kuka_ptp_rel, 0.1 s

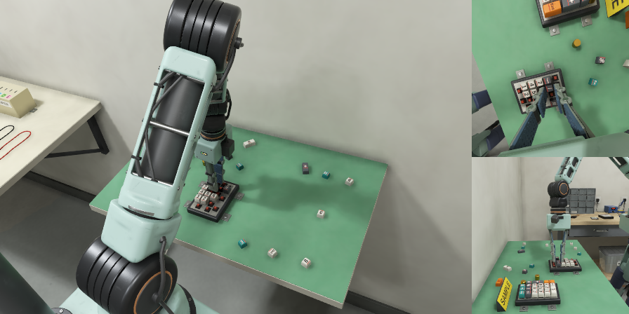R joints 2 40 29 113 -24 31 -57, 447 191 51, -1 11 -99, 99 12 0, 21. Torso joints 429. Base. Camera -106 -338 847, 57 46 -69, 55 -83 -10

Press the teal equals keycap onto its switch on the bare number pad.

; hold
